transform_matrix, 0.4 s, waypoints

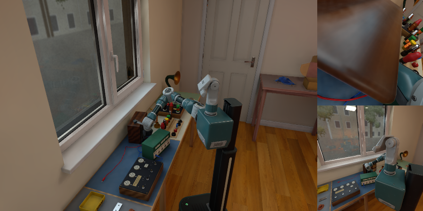R 442 -364 29, 23 8 -97, -34 -93 -16, 0, tips 16 36 106, 19 55 108, 7 45 62, -10 43 56, -22 41 51. Base. Camera 613 1136 1084, -17 -88 -45, -98 20 -1
matrix: 0.913 -0.340 0.227 0.442 -0.366 -0.927 0.081 -0.364 0.183 -0.157 -0.970 0.029; gripper: 0.000; thumb: 0.016 0.036 0.106; index: 0.019 0.055 0.108; middle: 0.007 0.045 0.062; ring: -0.010 0.043 0.056; little: -0.022 0.041 0.051
base: 0.000 0.000 0.000

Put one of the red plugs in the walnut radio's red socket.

matrix: 0.912 -0.338 0.232 0.447 -0.364 -0.928 0.081 -0.365 0.188 -0.158 -0.969 0.031; thumb: 0.020 0.053 0.096; index: 0.023 0.038 0.095; middle: 0.007 0.045 0.063; little: -0.021 0.042 0.051
